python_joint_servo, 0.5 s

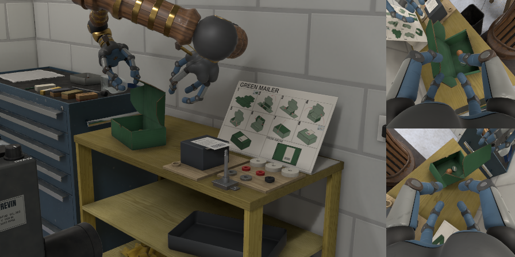R joints 69 69 -96 100 109 -66 31, 640 -221 223, -1 71 -70, 99 -9 -11, 59, tips 0 -40 179, 40 0 179, 0 39 179, -39 0 179. L joints -36 95 121 92 -77 -101 -60, 671 70 221, -15 -70 -70, -99 10 11, 60, tips 0 40 179, 40 0 179, 0 -40 179, -39 0 179. Torso joints 497. Base. Camera -747 -1324 573, 77 58 -27, 60 -80 0
right.servo_j([1.196, 1.204, -1.678, 1.749, 1.908, -1.151, 0.546])
right.gripper.move(0.059)
right.move_thumb(0.000, -0.040, 0.179)
right.move_index(0.040, 0.000, 0.179)
right.move_middle(0.000, 0.039, 0.179)
right.move_ring(-0.039, 0.000, 0.179)
left.servo_j([-0.623, 1.655, 2.120, 1.606, -1.342, -1.762, -1.050])
left.gripper.move(0.060)
left.move_thumb(0.000, 0.040, 0.179)
left.move_index(0.040, 0.000, 0.179)
left.move_middle(0.000, -0.040, 0.179)
left.move_ring(-0.039, 0.000, 0.179)
torso.move(0.497)
base.move(0.000, 0.000, 0.000)

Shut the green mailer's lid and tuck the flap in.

right.servo_j([1.171, 1.206, -1.678, 1.745, 1.899, -1.132, 0.565])
right.gripper.move(0.060)
right.move_middle(0.000, 0.040, 0.179)
left.servo_j([-0.666, 1.667, 2.126, 1.618, -1.320, -1.741, -1.025])
left.move_thumb(0.000, 0.039, 0.179)
left.move_index(0.040, 0.001, 0.179)
left.move_middle(0.000, -0.039, 0.179)
